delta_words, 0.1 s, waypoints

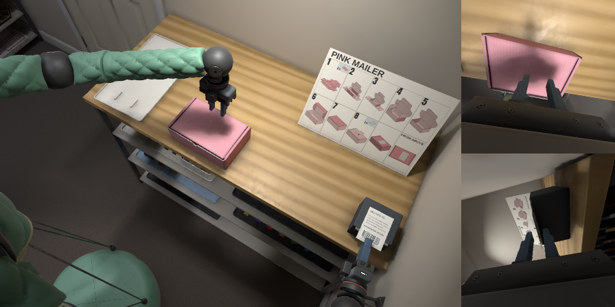R 383 1020 256, 44 5 90, -3 100 -4, 20. L -58 935 688, -5 100 -7, 82 0 -57, 35. Base. Camera 1095, -1 87 48, 100 2 0

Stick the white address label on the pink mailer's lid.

R right 0 tipaway 0 close 20 L down 1 B500500500
